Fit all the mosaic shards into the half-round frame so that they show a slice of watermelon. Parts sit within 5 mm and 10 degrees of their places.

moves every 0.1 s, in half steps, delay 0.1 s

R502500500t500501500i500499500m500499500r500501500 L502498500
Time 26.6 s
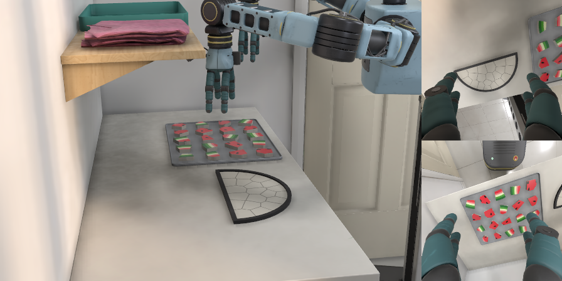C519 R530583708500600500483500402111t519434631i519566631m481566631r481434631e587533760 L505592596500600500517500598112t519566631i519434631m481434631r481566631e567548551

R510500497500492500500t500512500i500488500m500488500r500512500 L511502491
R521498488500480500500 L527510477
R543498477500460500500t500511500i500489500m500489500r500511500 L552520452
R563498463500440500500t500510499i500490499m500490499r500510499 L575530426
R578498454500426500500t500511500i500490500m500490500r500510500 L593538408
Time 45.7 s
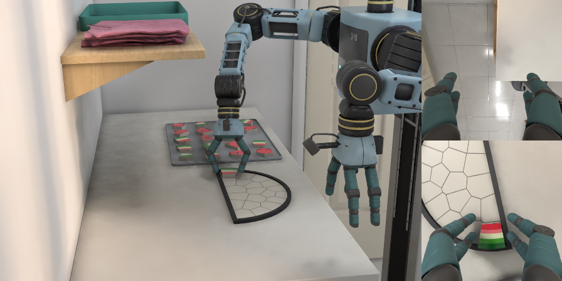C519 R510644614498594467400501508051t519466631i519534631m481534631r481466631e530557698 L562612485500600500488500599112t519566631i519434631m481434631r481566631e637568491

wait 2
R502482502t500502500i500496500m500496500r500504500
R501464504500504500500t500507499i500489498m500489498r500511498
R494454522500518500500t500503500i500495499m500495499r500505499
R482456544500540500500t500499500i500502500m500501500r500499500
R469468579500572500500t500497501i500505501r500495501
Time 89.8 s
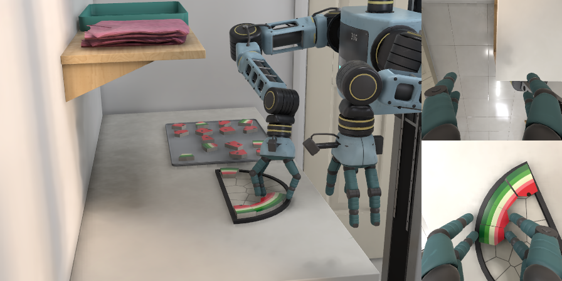C519 R537644572491594468404500528058t519462631i519537631m481532633r481467633e525567660 L562612485500600500488500599112t519566631i519434631m481434631r481566631e637568491

Rm500503499r500498499
hold
Rm500499500r500501500
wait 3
R502482502t500505500i500495500m500490499r500510499
R501466504500504500500m500494499
R494456513500520500500t500505500i500495500m500495500r500505500
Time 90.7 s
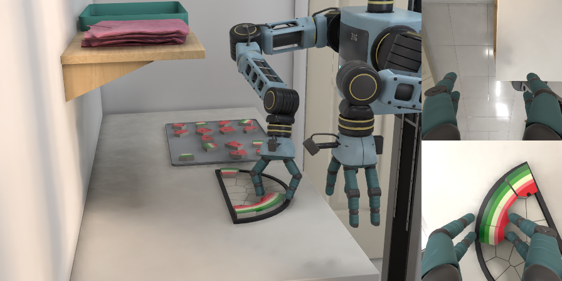C519 R537642571491594468404500528051t519466631i519534631m481532631r481467631e525566660 L562612485500600500488500599112t519566631i519434631m481434631r481566631e637568491

R485458529500542500500t500505500i500495500m500495500r500504500
R473470550500576500500t500505500i500495500
R460480567500604500500i500495500r500503500
R452490577500624500500t500506499i500490498m500490498r500511498
R449496581500632502500t500501500i500499500m500499500r500501500
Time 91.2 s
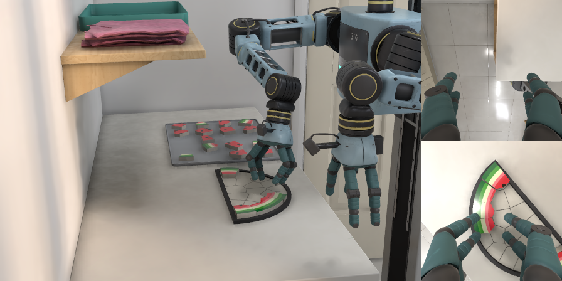C519 R531636580478594475426501568037t519473631i519527631m481526631r481473631e524563665 L562612485500600500488500599112t519566631i519434631m481434631r481566631e637568491

R447500582500634502500
R445500582502634502500i500503501
R445500582502634502500
R445500584502636502500
R443500584502636502500
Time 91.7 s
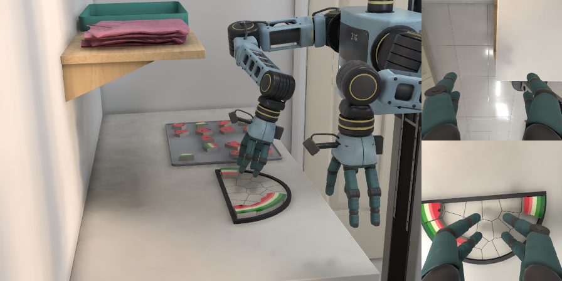C519 R520635597467594504513501599035t519474631i519526631m481525631r481475631e524567669 L562612485500600500488500599112t519566631i519434631m481434631r481566631e637568491

R443500584502636502500m500501500
R441500585502634500500e502512520
R441500585502634500500
R439500585502634500500
R439500587502634502500
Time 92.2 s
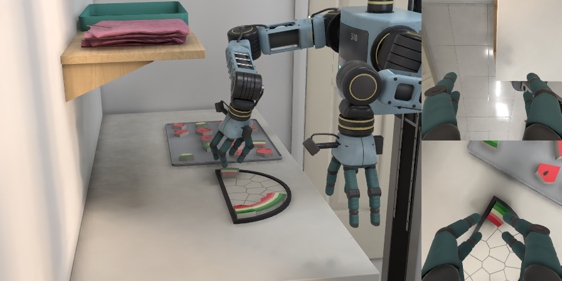C519 R507635615486594530590500544036t519474631i519526631m481526631r481474631e525570674 L562612485500600500488500599112t519566631i519434631m481434631r481566631e637569491

R439498587502634502500
R442500589502634502500
R440500591502632500500
R440500591502632500500
R440500591502632500500
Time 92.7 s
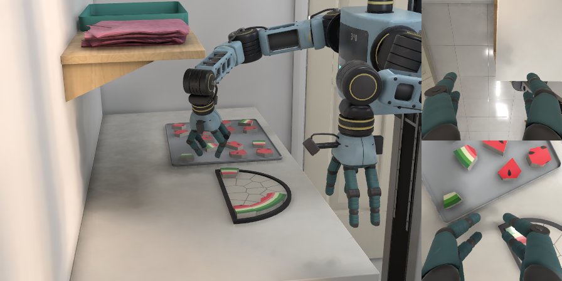C519 R496635631514594531591500459036t519474631i519526631m481526631r481474631e526572681 L562612485500600500488500599112t519566631i519434631m481434631r481566631e637569491

R444500590500630502500
R452502581500614502500
R462508566500592502500
R474514546500564500500
R485518527500540500500
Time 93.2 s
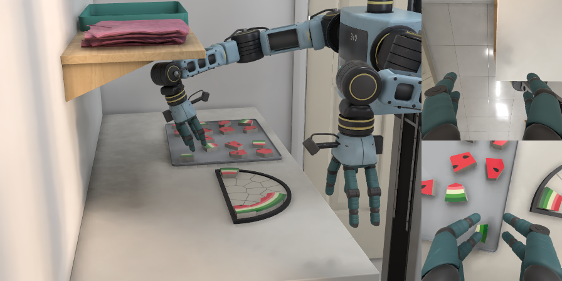C519 R485636648533594509526500403036t519474631i519526631m481526631r481474631e528574689 L562612485500600500488500599112t519566631i519434631m481434631r481566631e637569491

R493520516
R497516507
R500510502
hold
hold
